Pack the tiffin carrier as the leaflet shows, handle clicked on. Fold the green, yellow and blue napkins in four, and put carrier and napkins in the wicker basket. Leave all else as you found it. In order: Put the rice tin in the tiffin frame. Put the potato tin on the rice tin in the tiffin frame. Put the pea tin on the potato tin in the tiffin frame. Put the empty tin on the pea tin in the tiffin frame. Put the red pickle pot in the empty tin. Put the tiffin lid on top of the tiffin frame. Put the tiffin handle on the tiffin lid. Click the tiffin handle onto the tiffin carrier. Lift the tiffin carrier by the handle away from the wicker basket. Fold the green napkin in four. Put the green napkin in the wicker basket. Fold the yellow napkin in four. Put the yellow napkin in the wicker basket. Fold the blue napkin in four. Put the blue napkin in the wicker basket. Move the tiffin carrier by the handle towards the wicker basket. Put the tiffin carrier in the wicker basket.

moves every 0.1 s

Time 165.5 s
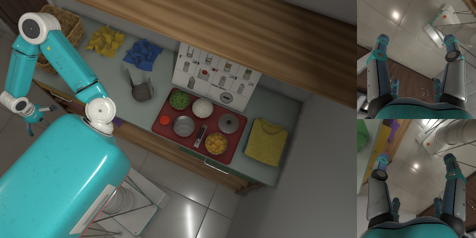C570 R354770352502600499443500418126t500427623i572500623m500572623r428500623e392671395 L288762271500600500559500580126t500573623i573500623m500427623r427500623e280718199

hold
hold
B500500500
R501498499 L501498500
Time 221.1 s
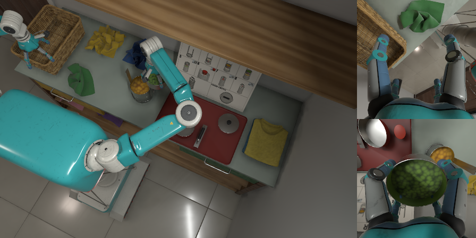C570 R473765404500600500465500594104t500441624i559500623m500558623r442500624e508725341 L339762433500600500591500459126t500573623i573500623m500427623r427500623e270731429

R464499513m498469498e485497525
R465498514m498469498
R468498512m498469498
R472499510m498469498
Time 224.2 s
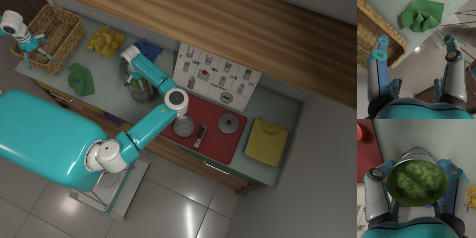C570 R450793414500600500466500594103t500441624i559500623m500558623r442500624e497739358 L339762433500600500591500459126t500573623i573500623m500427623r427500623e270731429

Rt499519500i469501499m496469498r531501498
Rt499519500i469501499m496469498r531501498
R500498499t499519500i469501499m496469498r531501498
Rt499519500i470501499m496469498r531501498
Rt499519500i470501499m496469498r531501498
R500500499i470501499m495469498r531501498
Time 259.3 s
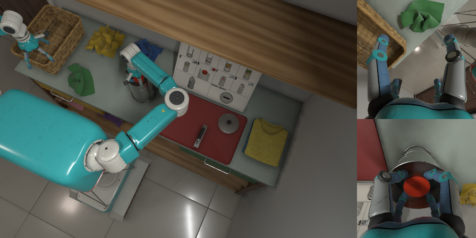C570 R451789414500600501466499594049t500468623i529500622m500531622r472500622e497737358 L339762433500600500591500459126t500573623i573500623m500427623r427500623e270731429

R500494499i514500500m500512501r485500501
R499489499i514500501r485500501
R499485499i514500501r486500501
R499481500500499500500m500504500r487500501
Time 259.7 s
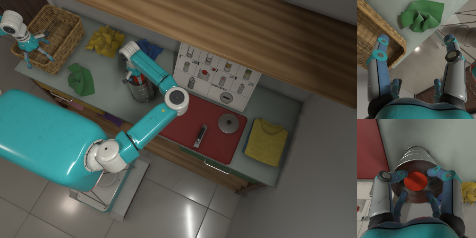C570 R451784414500600501466500594059t500468623i540500622m500541623r460500623e497735358 L339762433500600500591500459126t500573623i573500623m500427623r427500623e270731429

R500479500499499500500i503500501m500496500r498500500
R500477499t500499500i494500500m500493500r506500500
R500478499i491500500m500493500r508500500
R500482499i493500500r507500500
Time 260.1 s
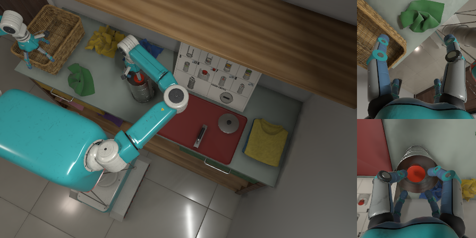C570 R451775414500600500465500594055t500467623i537500623m500535623r463500623e497731358 L339762433500600500591500459126t500573623i573500623m500427623r427500623e270731429

R500487499t500499500
R500492499r502500500
hold
hold
hold
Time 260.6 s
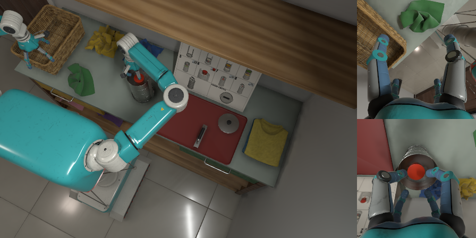C570 R451773413500600500465500594054t500466623i534500623m500534623r466500623e497729358 L339762433500600500591500459126t500573623i573500623m500427623r427500623e270731429

R505499497
R511498494
R519498491
R525497489
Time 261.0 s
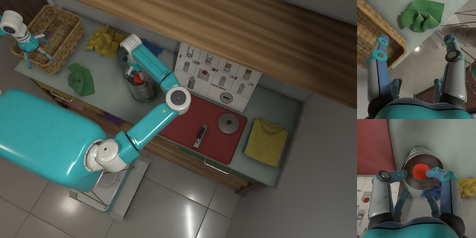C570 R455773412500600500465500594054t500466623i534500623m500534623r466500623e500729355 L339762433500600500591500459126t500573623i573500623m500427623r427500623e270731429

R531497485
R536497483e520496470
R539499482
R539500482
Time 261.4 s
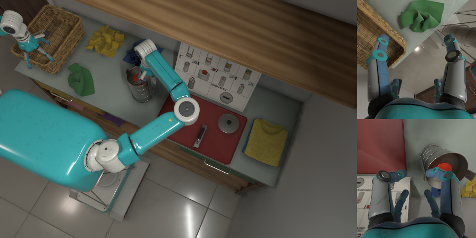C570 R470772405500600500465500594054t500466623i534500623m500534623r466500623e507728343 L339762433500600500591500459126t500573623i573500623m500427623r427500623e270731429

R539503483
R538505484
R538508484
R538510484
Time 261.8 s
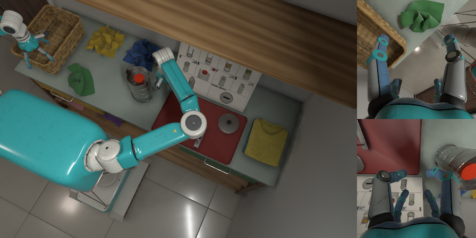C570 R487775398500600500465500594054t500466623i534500623m500534623r466500623e513729330 L339762433500600500591500459126t500573623i573500623m500427623r427500623e270731429

R538513485
R537514485
R537515485
R537515485
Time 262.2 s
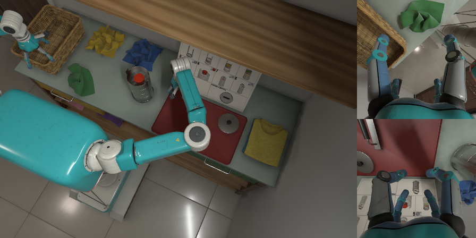C570 R504782391500600500465500594054t500466623i534500623m500534623r466500623e516731320 L339762433500600500591500459126t500573623i573500623m500427623r427500623e270731429

R537515486e503501482
R537515485e502499485
R537515485
R537514485
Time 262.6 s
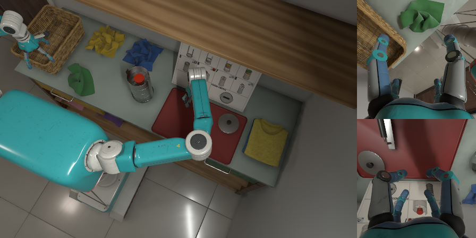C570 R520789385500600500465500594054t500466623i534500623m500534623r466500623e517731313 L339762433500600500591500459126t500573623i573500623m500427623r427500623e270732429

R537514486
R537515485
R537515485
R537515485
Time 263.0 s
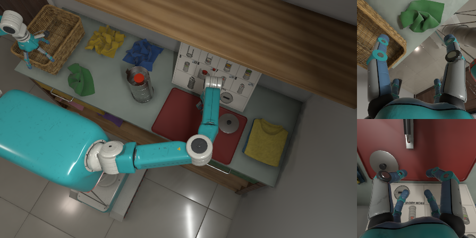C570 R536796379499600500465500594054t500466623i534500623m500534623r466500623e517734309 L339762433500600500591500459126t500573623i573500623m500427623r427500623e270732429

R537515486
R537515486
R536515486499500499500
R534516486
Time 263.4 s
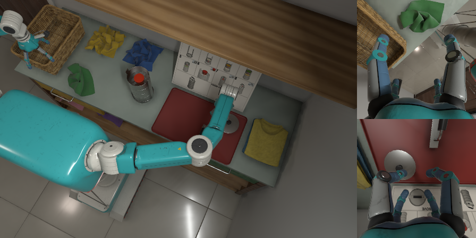C570 R552803373500600500465500594054t500466623i534500623m500534623r466500623e517738310 L339762433500600500591500459126t500573623i573500623m500427623r427500623e270732429

R528518488
R521520491
R514519494
R509518495
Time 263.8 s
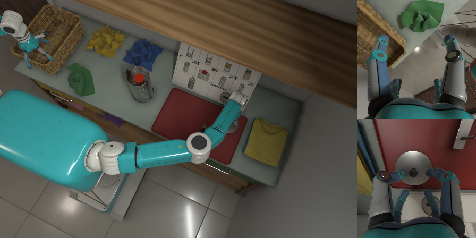C570 R562812369500600500465500594054t500466623i534500623m500534623r466500623e517744314 L339762433500600500591500459126t500573623i573500623m500427623r427500623e270732429

R505514496
R504509497
R502504499
hold
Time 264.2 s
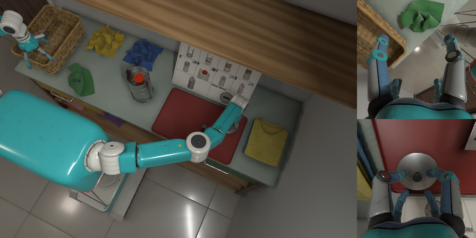C570 R564817368500600500465500594054t500466623i534500623m500534623r466500623e516747316 L339762433500600500591500459126t500573623i573500623m500427623r427500623e270732429

hold
hold
R500502500t500504500i496500500m500495500r505500500e498499503 Le498495500
R500506500
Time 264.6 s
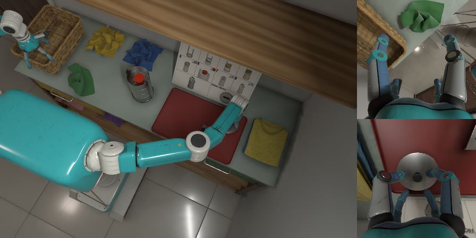C570 R564818368500600500465500594051t500468623i533500623m500532623r468500623e516747316 L339762433501600500591500459126t500573623i573500623m500427623r427500623e270731429

R500510500i496500500m500495500r505500500
R499514500t500504500i496500500m500495500r505500500
R500512500t500504500i496500500
R500510500501500500500t500501500i498500500m500497499r503500499
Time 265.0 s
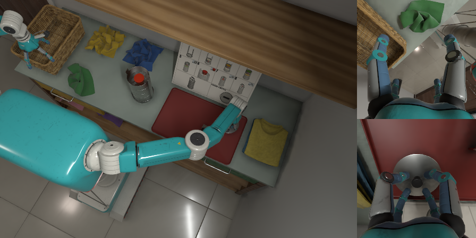C570 R564824368500600500465500594041t500473623i528500623m500527623r473500623e515750318 L339762433500600500591500459126t500573623i573500623m500427623r427500623e269731429

R500508499t500504499i492500498m500492498r508500498
R499506500t500501500i499500500m500498500r502500500
Rt500504499i494500498m500494498r506500498
Rt500507498i491500497m500491497r509500497
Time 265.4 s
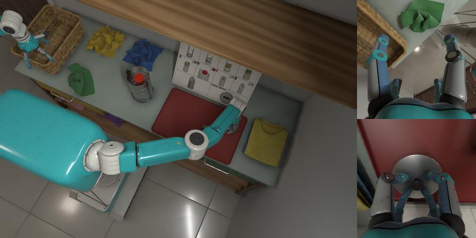C570 R564825368500600501465500594033t500475622i524500622m500522622r478500622e515751319 L338762433500600500591500459126t500573623i573500623m500427623r427500623e269731429

R500501499t500508498i489500497m500489496r511500496
Rt500498502i504500502m500506502r494500502
Rt500498502i503500503m500503503r497500503
Rt500500502i507500503m500507503r498500503
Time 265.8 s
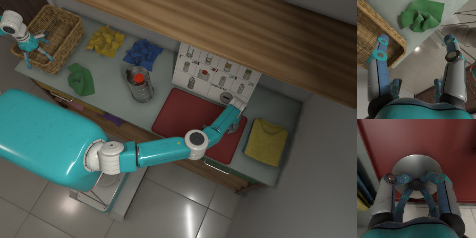C570 R564825368500600500465500594028t500479622i521500622m500520622r480500622e515751319 L338762433500600500591500459126t500573623i573500623m500427623r427500623e269731429

hold
Rt500503501r503500501
Rt500504501r504500501
hold
Rt500505500r505500500
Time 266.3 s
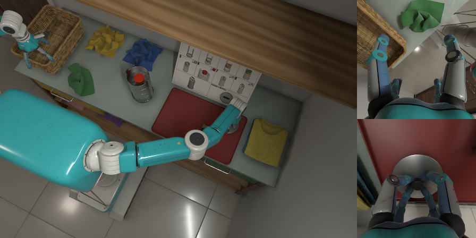C570 R564825368500600501465500594026t500482623i523500623m500523623r484500623e515751319 L338762433500600500591500459126t500573623i573500623m500427623r427500623e269731429

Rt500505500r505500500
Rt500505500r505500500
Rt500501500r505500500
Rt500499500r505500500
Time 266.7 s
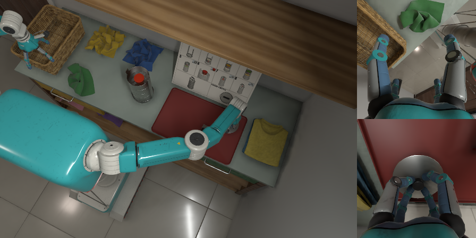C570 R564825368500600500465500594023t500486623i524500623m500523623r489500623e515751319 L338762433500600500591500459126t500573623i573500623m500427623r427500623e269731429

Rt500503498i496500499m500497499r504500498
Rt500508496i489500496m500490497r509500495
Rt500512494i484500493m500485493r514500490
Rt500511495m500486494r514500491
Rt500507496i489500495m500491495
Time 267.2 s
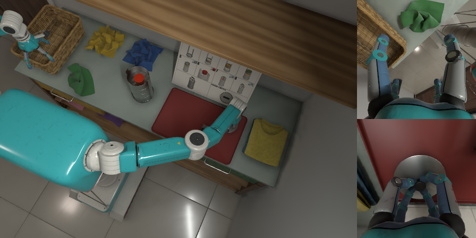C570 R564826368500600500465500594011t500491621i519500621m500516620r493500621e515751319 L339762433500600500591500459126t500573623i573500623m500427623r427500623e269731429

Ri490500496m500491496
Rt500506497r512500493
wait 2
R500494500
R499488500
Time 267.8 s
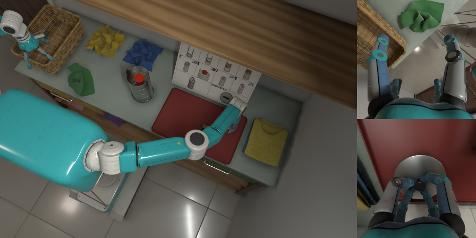C570 R564824368500600500465500594011t500491621i519500621m500516620r493500621e515751319 L339762433500600500591500459126t500573623i573500623m500427623r427500623e269731429

R499479499m499490495
R498473500
R494469502
R486468504
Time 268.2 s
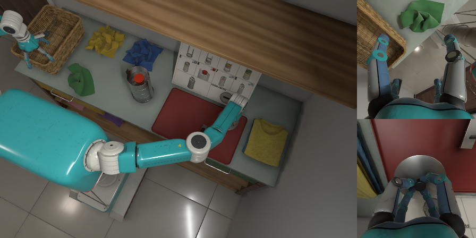C570 R562813369500600500465500594011t500491621i519500621m500516620r493500621e516745315 L339762433500600500591500459126t500573623i573500623m500427623r427500623e269731429

R478471507m499490495r511500494
R471476510m499490495
R468479511m498490495e502485493
R467479512m498490495e501485495
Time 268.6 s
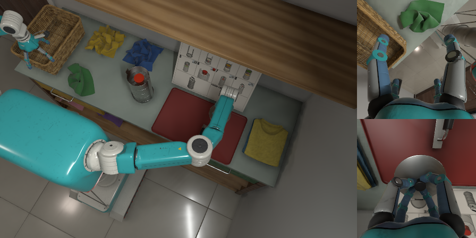C570 R550803373501600500465500594011t500491621i519500621m500516620r493500621e517738310 L339762433500600500591500459126t500573623i573500623m500427623r427500623e270731429

R466478512m498490495
R466479512m498490495
R466479511m498490495
R466479512m498490495
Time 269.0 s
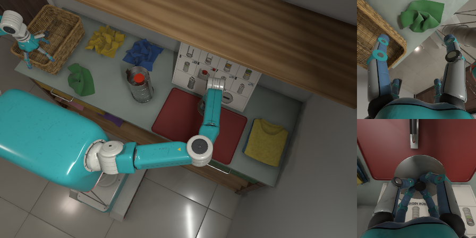C570 R535795379500600500465500594011t500491621i519500621m500516620r493500621e517734309 L339762433500600500591500459126t500573623i573500623m500427623r427500623e270731429

R467479512m498490495
R467479512m498489495
R466479511t499506497m498489494
R466479512t499506497m498489494
